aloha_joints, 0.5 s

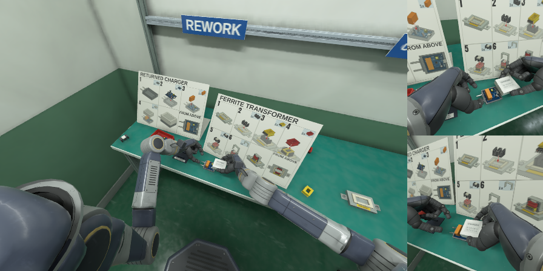R joints 50 45 -111 101 2 -35 111, 469 28 51, 11 74 -67, 99 -14 0, 25, tips 15 20 124, 16 74 125, 7 45 63, -10 43 56, -22 41 51. L joints 5 10 8 98 40 -80 -6, 482 131 57, -8 -57 -82, -99 13 0, 18, tips 15 -24 125, 15 -70 125, 6 -44 74, -10 -40 66, -22 -39 59. Torso joints 583. Base. Head 14 48. Camera 109 19 642, 65 16 -75, 24 -97 0
[0.090, 0.180, 0.142, 1.715, 0.690, -1.401, -0.102, 0.18, 0.015, -0.024, 0.125, 0.015, -0.070, 0.125, 0.006, -0.044, 0.074, -0.010, -0.040, 0.066, -0.022, -0.039, 0.059, 0.879, 0.791, -1.939, 1.769, 0.028, -0.616, 1.934, 0.26, 0.015, 0.020, 0.124, 0.016, 0.074, 0.125, 0.007, 0.045, 0.063, -0.010, 0.043, 0.056, -0.022, 0.041, 0.051, 0.583, 0.000, 0.000, 0.000, 0.243, 0.839]

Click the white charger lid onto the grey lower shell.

[0.090, 0.181, 0.142, 1.713, 0.690, -1.401, -0.103, 0.18, 0.015, -0.024, 0.125, 0.015, -0.070, 0.125, 0.007, -0.044, 0.075, -0.010, -0.040, 0.066, -0.022, -0.039, 0.059, 0.812, 0.754, -1.889, 1.747, 0.013, -0.653, 1.932, 0.10, 0.017, 0.049, 0.116, 0.018, 0.046, 0.117, 0.007, 0.045, 0.063, -0.010, 0.043, 0.056, -0.021, 0.041, 0.052, 0.583, 0.000, 0.000, 0.000, 0.241, 0.840]
